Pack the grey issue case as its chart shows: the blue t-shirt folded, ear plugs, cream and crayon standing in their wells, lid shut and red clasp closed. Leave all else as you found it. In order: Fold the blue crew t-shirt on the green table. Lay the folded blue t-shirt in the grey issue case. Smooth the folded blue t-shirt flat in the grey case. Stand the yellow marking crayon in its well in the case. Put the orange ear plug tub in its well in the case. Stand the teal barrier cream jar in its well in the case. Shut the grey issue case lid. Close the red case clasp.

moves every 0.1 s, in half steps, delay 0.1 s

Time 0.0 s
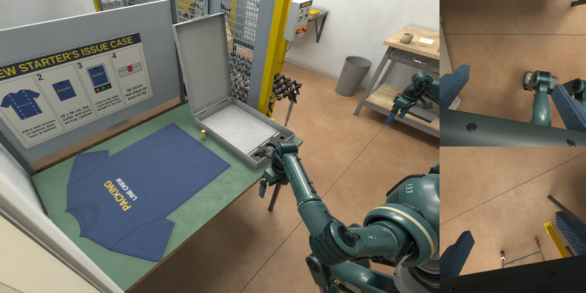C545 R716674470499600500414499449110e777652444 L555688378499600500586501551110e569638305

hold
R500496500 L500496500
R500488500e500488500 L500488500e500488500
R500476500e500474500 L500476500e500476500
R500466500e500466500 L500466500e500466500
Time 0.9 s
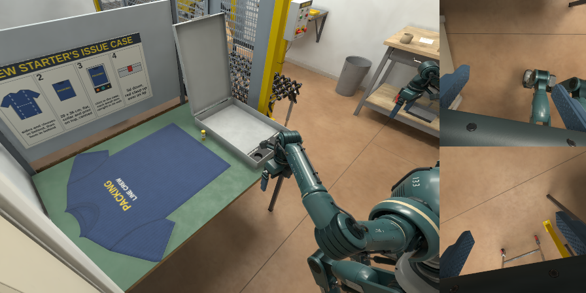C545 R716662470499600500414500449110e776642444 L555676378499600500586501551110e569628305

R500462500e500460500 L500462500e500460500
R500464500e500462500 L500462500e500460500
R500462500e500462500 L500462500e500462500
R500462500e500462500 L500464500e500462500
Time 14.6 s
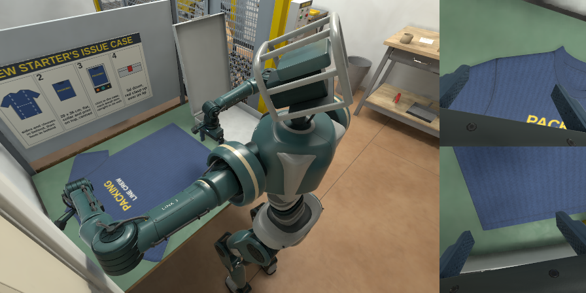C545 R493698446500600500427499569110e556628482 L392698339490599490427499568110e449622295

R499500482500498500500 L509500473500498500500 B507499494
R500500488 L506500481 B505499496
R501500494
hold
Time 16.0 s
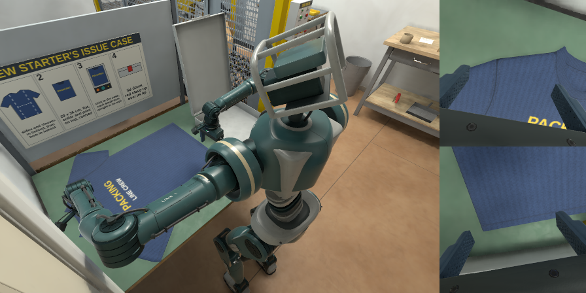C545 R493700446500600501427499569110e554629484 L392700339490599491427499568110e449619297

R500536500e500538500 L500536500e502540498
R500524500e500526500 L500524500e502526498
R500508500 Le500510500
hold
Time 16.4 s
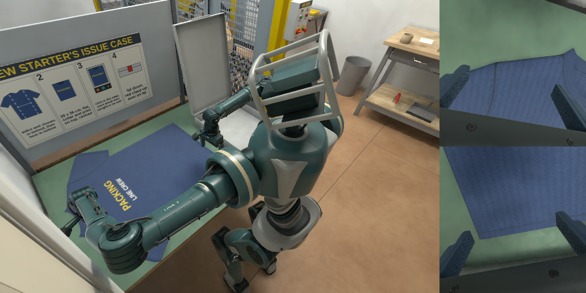C545 R493708446500600500427500569110e554638484 L392708339490599490427500568110e450628297

hold
hold
hold
R502506511500500500485 L491504504500500500485
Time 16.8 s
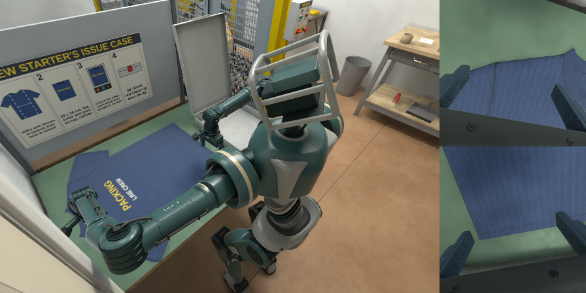C545 R493708446500600500427500569110e555637484 L392708339490599490427499568110e449628297

R505512519500500500470 L484510511500502500470
R506518523500502500500 L481520513
R504524521500502500469 L484526511500500500465
R505532517 L486530508500500500500
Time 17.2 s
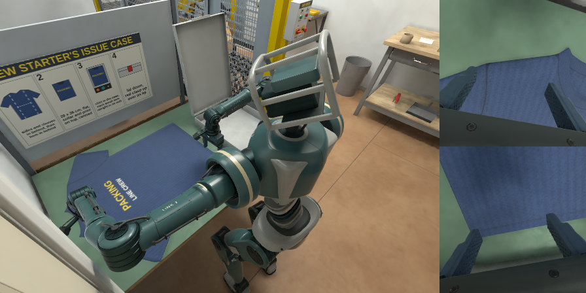C545 R494711450500600501428499569082e556639486 L389711341490599491428500569086e447631299

R503536515500500500472 L489534506500502500468
R503536515 L491536506
R502536511500502500500 L491536506500502502500
R503532509 L493532505
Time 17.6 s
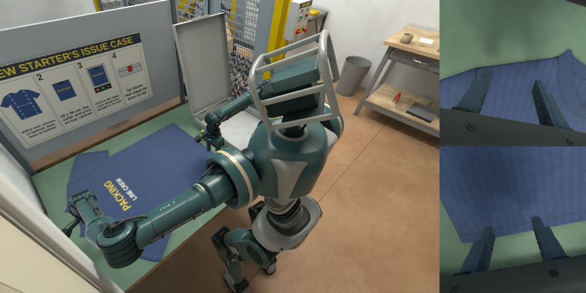C545 R495719454500600500428500569050e558643486 L386719342490599491428500570051e444635303

R501528506 L495528503
R501520506 L496520501
R502512502500502500500 L498512502500502500500
R502506500 L500506502
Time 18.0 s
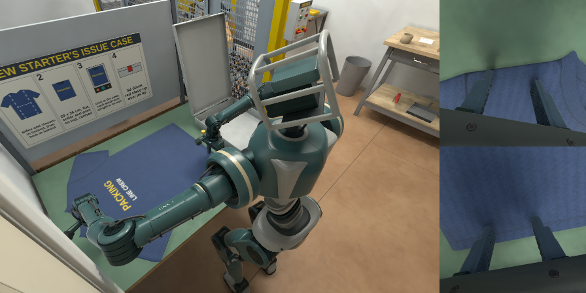C545 R495724455500600500429500570050e558646486 L385724343490599491429499570050e443638305

R500502500 L500502500
hold
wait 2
R500504500 L500502500
R500506500 L500504500
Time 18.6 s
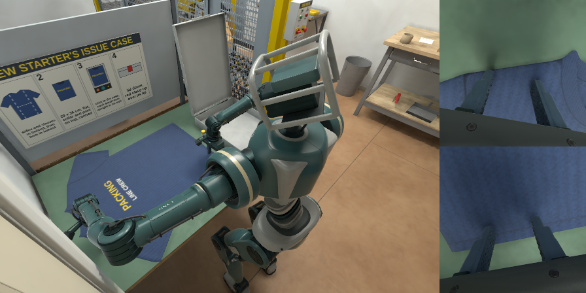C545 R495724455500600500429500571050e558646486 L385724343490599491429499570050e442639305

R500508500 L500506500
R500508500 L498506500
R500508500 L498506500
R500506500 L500506500
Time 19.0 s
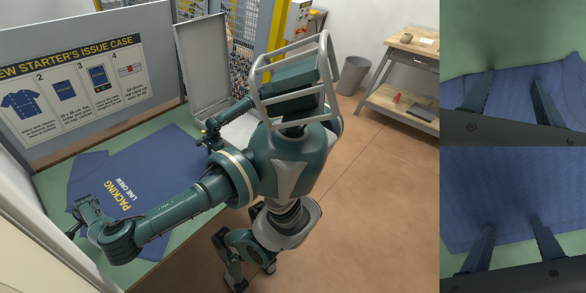C545 R495726455500600500429500570050e558647486 L385725343490599491429499570050e442639305

R500506500 L500506498
R498508500
R498508500
R500508500
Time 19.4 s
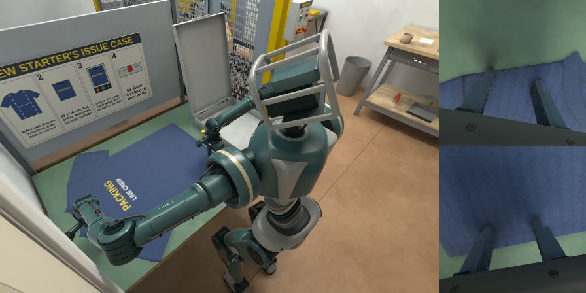C545 R495727455500600500429500571050e558648486 L385726343490599491429499570050e442639305

R500510500 L500508500
R500508500
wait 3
R500506500 L500506498
hold
hold
R500506500500500500495 L500506500498500500495
hold
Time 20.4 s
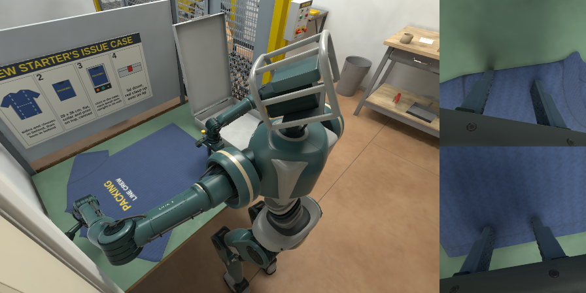C545 R495728455500600500429500570049e558648486 L385726343490599491429499570050e442639305

R500508500
L500508498
R500508500500500500496 L500508498500500500496
hold
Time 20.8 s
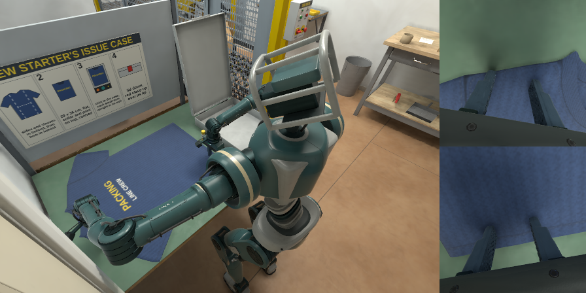C545 R495728455500600500429500570041e558648486 L385726343489599491429499570042e442639305

hold
R500506500
R500506500500500500496 L500506500498500498495
R500508500
L500508500500500500500
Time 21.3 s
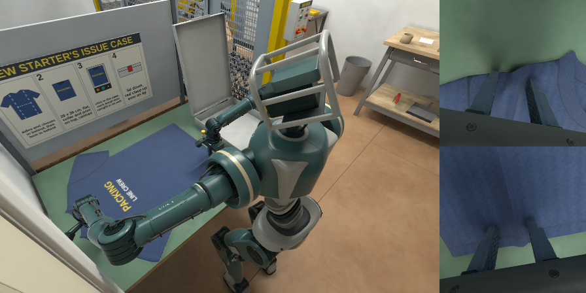C545 R495728455500600500429500570037e558648486 L385726343490599491429499570036e442639305

hold
R500508500500500498495 L500506500500500500496
hold
L500508500
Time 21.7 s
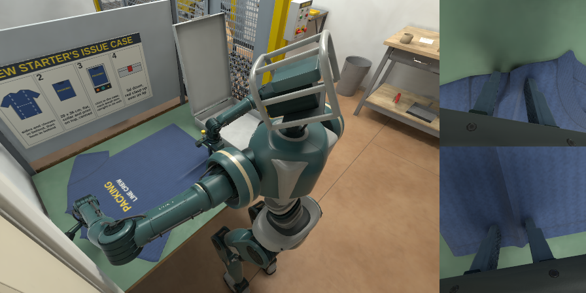C545 R495728455500600500429500570032e558648485 L385726343490599491429499570032e442639305

R502508500500500500500
R502508500500500500496 L502508500498500500496
hold
hold
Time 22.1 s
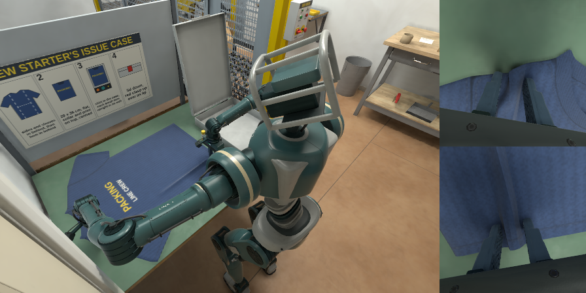C545 R495728455500600500429500570029e558648486 L385726343489599490429499570029e442639305

hold
R502508502500500500495 L500506500500502498495
hold
L500508498
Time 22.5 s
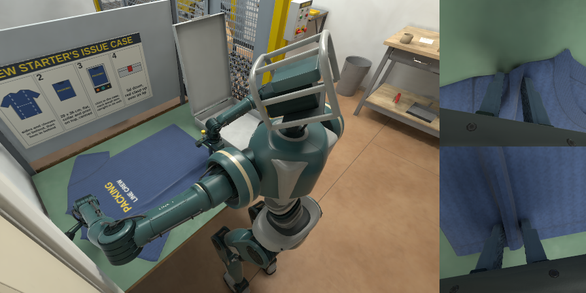C545 R495728455499600500429500570024e558648486 L385726343490599491429499571024e442639305

hold
R502508500500500498496 L500508498498500500496
hold
L502506500
hold
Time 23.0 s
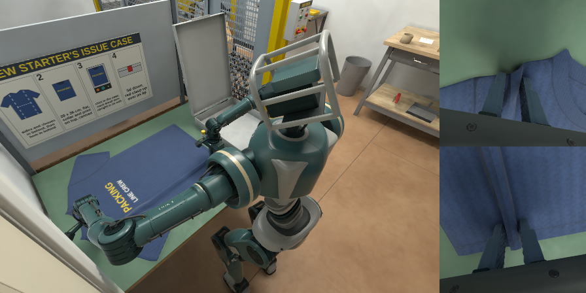C545 R495728455500600500429500570020e558648486 L385726343490599491429499570020e442639305

R502508500500500498496 L500508500500500500496
hold
hold
R500508500500500500500
R502508500500500500495 L500508498500500498495
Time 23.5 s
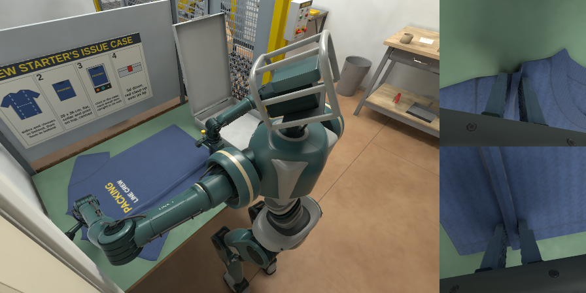C545 R495728455500600500429500570017e558648486 L385726343489599491429499570016e442639305

R502508500
hold
L500506500498500500500
R502508502500500498497 L500508500498500500497
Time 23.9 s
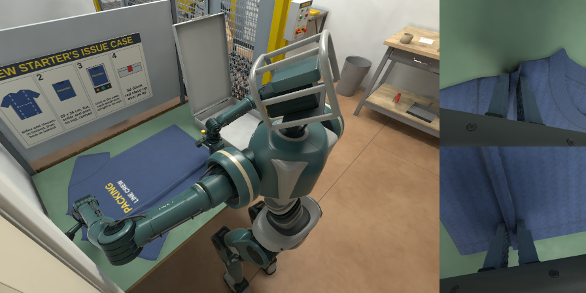C545 R495728455499600500429500570012e558648486 L385726343490599491429499570012e442639305

R502508502500500498505
R502508500
R502508500500500498514
R502510500500500498497 L502506498500500500497
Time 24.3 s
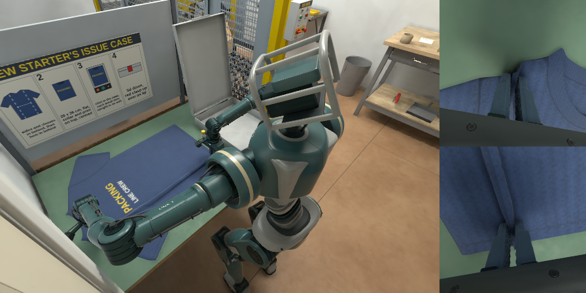C545 R495728455500600500429500570009e558648486 L385726343490599491429499570008e442639305

R502508500500500500494
L500508498498500500503
hold
R500500500500500500500 L500500500500500500500
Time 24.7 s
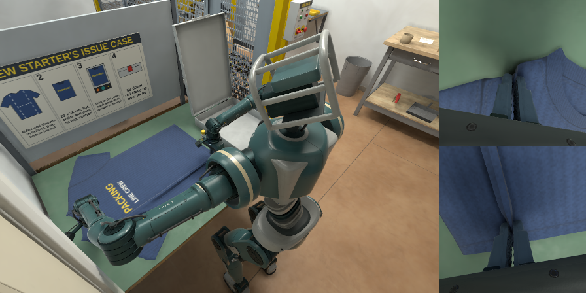C545 R495728455499600500429499570005e558648486 L385726343489599491429499570005e442639305

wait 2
R500502500 L500502500
hold
R500502500500500500495 L498502500500500500495
hold
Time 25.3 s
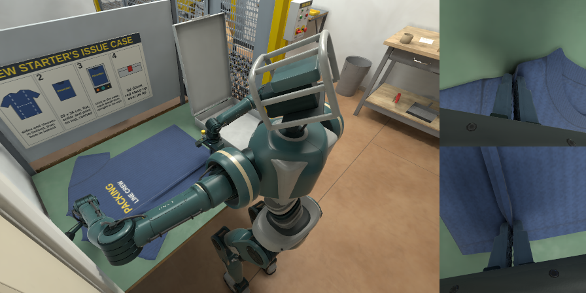C545 R495727455499600500429499570004e558648486 L385726343489599491429499570005e442639305

L500502500
hold
hold
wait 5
R498492502500500498500 L498492500
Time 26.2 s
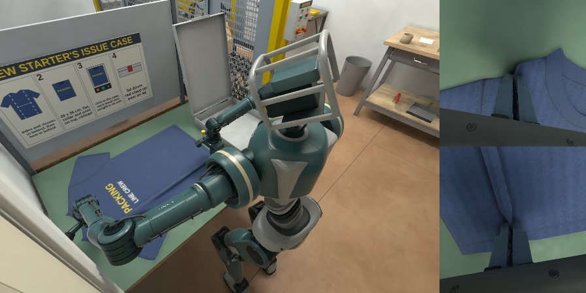C545 R495727455499600500429499570003e558648486 L385726343489599491429499570003e442639305

R498480502 L498480502498500498500
R496466501500500498500 L493466503
R493458503 L491458504
R491454504 L491456504
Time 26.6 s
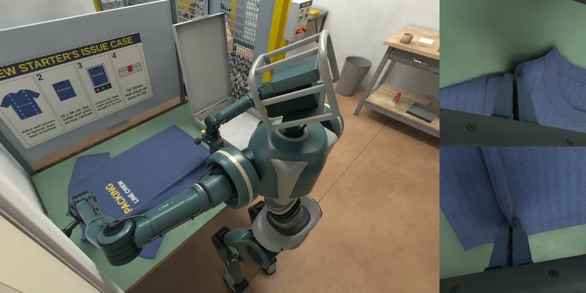C545 R494722455500600500429500570003e558646486 L384720343490599490429500570003e442638305

R491454506 L491456504
R490456508502500500500 L488456508502500502500
R488458510504500503500 L488458508
R486458510503500505500 L486456510504500503500
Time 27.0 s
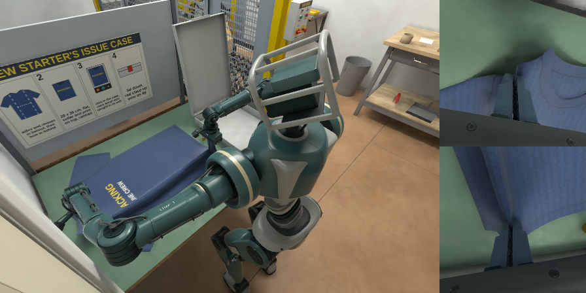C545 R492712457500600501429499570003e558641486 L382710345489599491429499570003e443637304

R484458509505500505500 L484456511505500505500
R484458511505500505500 L483458513505500505500
R483458513507500505500 L481460515507500505500
R483460515507500505500 L481460515507500507500
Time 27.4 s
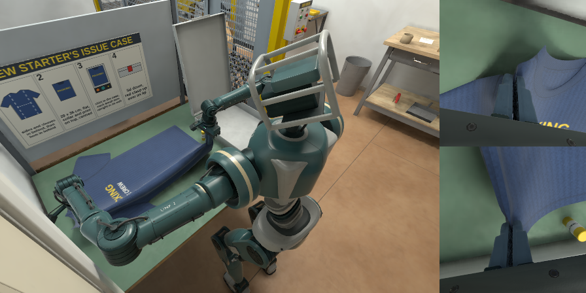C545 R488703459496600504429494570003e557636486 L378701348486599495429494570003e443636304

R481460515507500507500 L481460515507500507500
R483460517507500507500 L481462515505500507500
R481462517507500505500 L481462517505500507500
R481464517505500505500 L480462519507500505500
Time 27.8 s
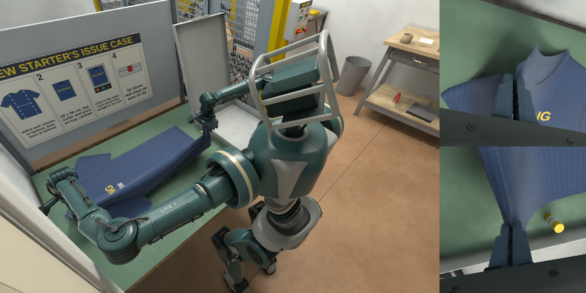C545 R484694463491599510429487570003e557631486 L374692351481598500430487570003e443636304

R481462517505500505500 L478464518507500505500
R480464519507500507500 L478464518505500505500
R478466518507500507500 L478464518505500505500
R478464520507500505500 L478466522505500507500
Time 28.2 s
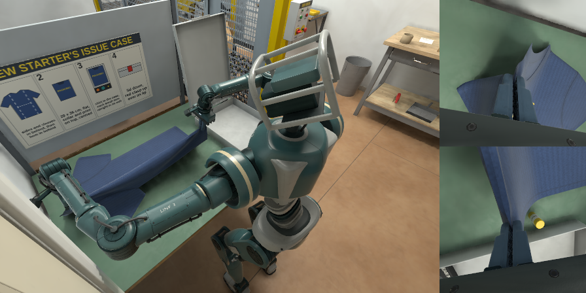C545 R480686467487598514430481569003e556627485 L370684355478597504430481569003e441638307

R478466520505500505500 L476466522505500507500
R476466522505500505500 L476466522507500507500
R476466522507500505500 L475468524507500507500
R476468522507500507500 L475468524505500507500
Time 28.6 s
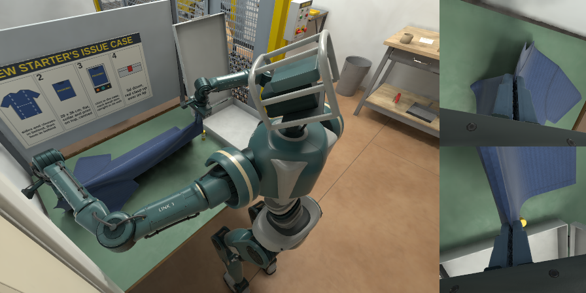C545 R474678472484597518431476568003e555623483 L364676360473596509431474568003e438640311

R475470524507500507500 L473468524505500507500
R480476521505500505500 L478476518505500505500
R485482514504500503500 L485484514
R493490507504500503500 L493490507502500502500
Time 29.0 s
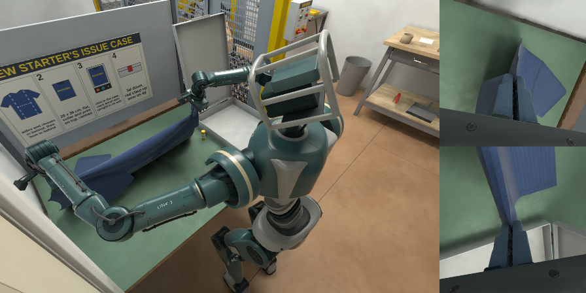C545 R470672476480595522432470567003e553621481 L360670364470595512432470567003e435642318

R498498502
hold
L500500500
hold
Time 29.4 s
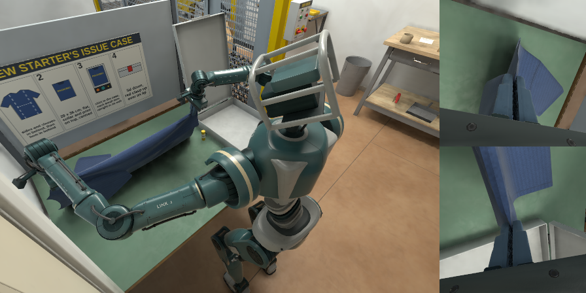C545 R469671477479595523432469566003e553620481 L359670365469594513432469567003e435643319

hold
hold
hold
hold
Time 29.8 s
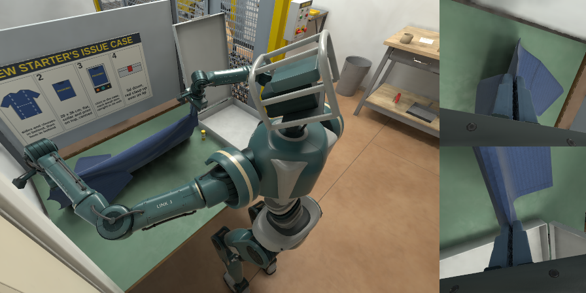C545 R469671477479595523432469566003e553620481 L359670365469594512432469567003e435643319

hold
hold
hold
hold
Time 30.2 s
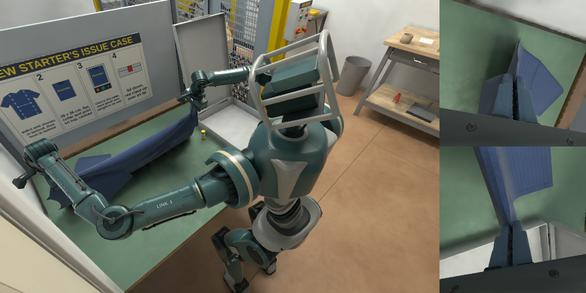C545 R469671477479595523432469567003e553620481 L359670365469594513432469567003e435643319

hold
hold
hold
hold
hold
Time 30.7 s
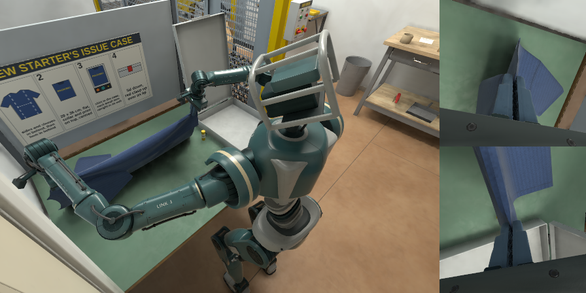C545 R469671477479595523432469567003e553620481 L359670365469594513432469567003e435643319

hold
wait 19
R507502495 L505504495502500500500
R512508488 L512508490
R517512483500500502500 L517512483502500502500
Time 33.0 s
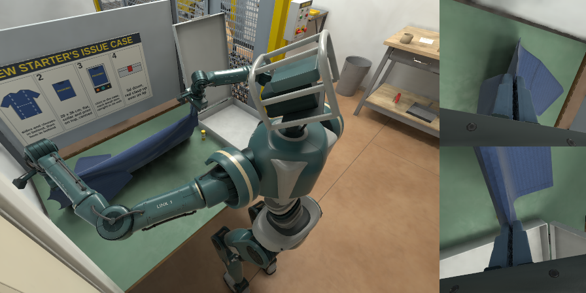C545 R470672476479595523432469567003e553620481 L359670365469594513432469567003e435642318

R522518480 L522518478
R524520478502500502500 L522520478502500500500
R522522480 L522522478504500501500
R520524481 L522524478
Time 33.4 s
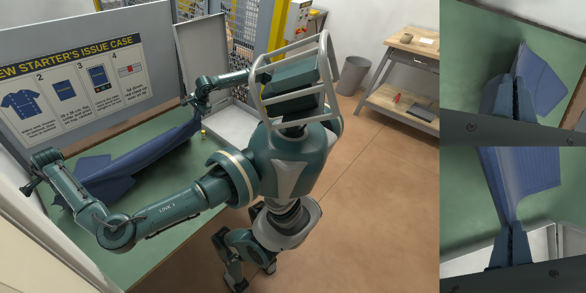C545 R474675472478595523432468566003e556621483 L364674360468594514433467566003e440639309

R520524479502500500500 L520524479
R520524481 L520524479502500500500
R520526481 L520526479502500502500
R520526481502500502500 L520526481
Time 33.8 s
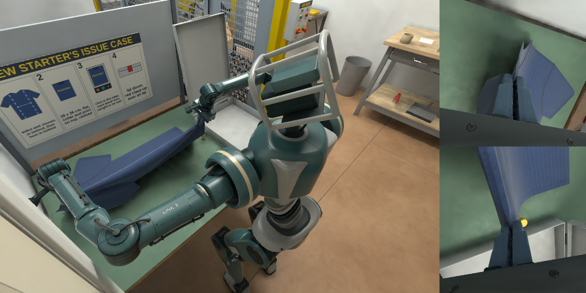C545 R478681467477594524433467566003e558623485 L368679356467593515433466566003e445633302

R519528483e506500503 L517526483
R517528483e504502503 L518528481502500500500
R517528483 L518528481e520488481
R520528481 L518528481
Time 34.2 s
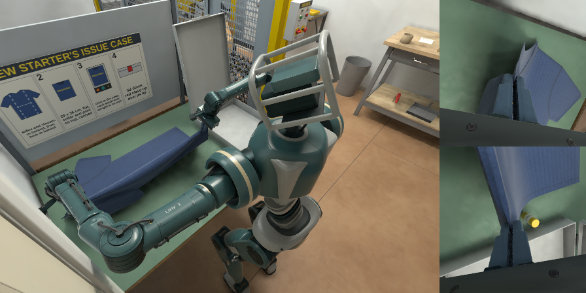C545 R483687463476594525433466566003e559624486 L373685352467593516433465566003e449628297

R517528483502500502500 L517528483
R517530483 L520528481502500502500
R519530483 L520528481
R519528483502500500500 L518528481
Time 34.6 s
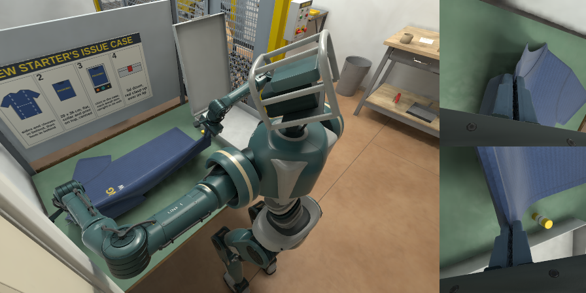C545 R487694459476594525433465566003e560626486 L377692348466593516434464565003e453625294

R517528483 L518528481
R518528481502500500500 L520528481502500500500
R520528481502500502500 L520528481
R520526481 L520526481502500502500
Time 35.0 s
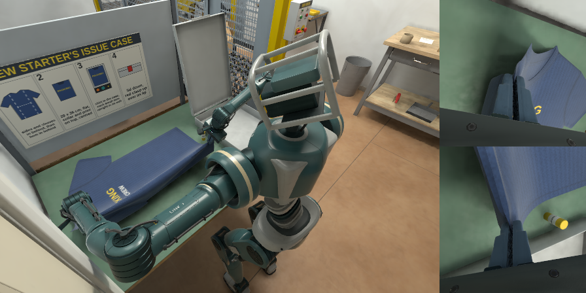C545 R491700455475593526433464565003e559629487 L381698344465592517434463565003e456622292

R518526481502500502500 L520526481
R520526481 L520526479
R520526481502500502500 L520526479502500502500
R520526481504500503500 L520526481504500503500
